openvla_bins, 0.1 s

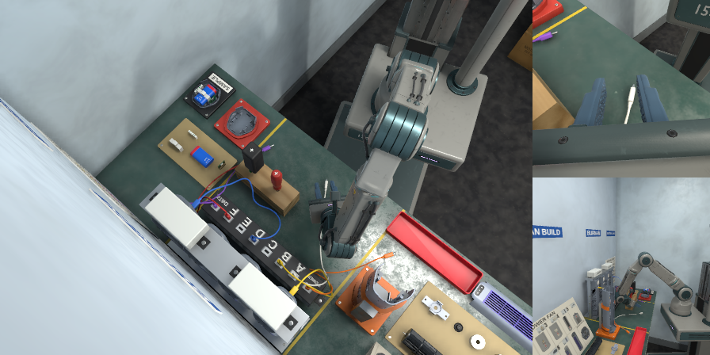R 165 26 1329, -6 -61 79, 99 -14 -3, 32. Camera 1351, -5 -34 -94

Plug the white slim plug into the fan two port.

130 130 137 128 128 133 75
